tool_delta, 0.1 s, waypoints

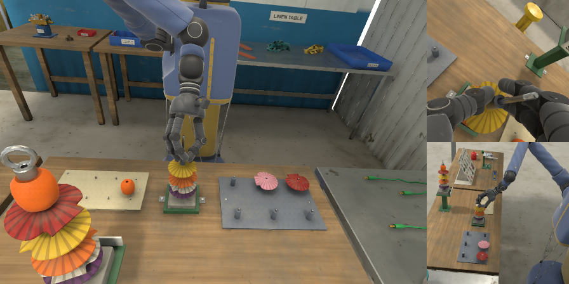R -42 449 530, 1 74 -67, -80 -39 -45, 6, tips 0 -16 177, 15 10 177, -15 16 179. Base. Camera 655, 5 60 80, 100 -9 0

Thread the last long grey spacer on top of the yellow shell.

R500499500499500501506t500497500i500504500m500504500 B500500500
